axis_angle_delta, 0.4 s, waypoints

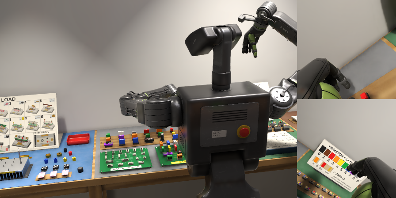R 424 -286 469, 0 0 -100, 100 0 0, 96, tips 15 -12 123, 21 106 124, 4 106 125, -13 107 122, -28 104 102. L 643 61 84, 3 1 -100, -100 -1 -3, 9, tips 15 -30 124, 15 -64 125, 6 -44 74, -10 -40 66, -22 -39 59. Base. Camera -997 371 753, 94 -11 -31, -13 -99 -5

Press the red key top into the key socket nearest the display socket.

right position: 0.0 0.1 0.0; rotation: -0.93 0.32 0.19 0.1; thumb: 0.0 0.0 0.0
left position: 0.4 -0.4 -1.6; rotation: 0.47 -0.88 0.00 0.5; thumb: 0.0 0.1 0.0; index: 0.0 0.0 0.0; middle: 0.0 0.0 0.0; ring: 0.0 0.0 -0.1; little: 0.0 0.0 0.0
base: 0.0 0.0 0.0
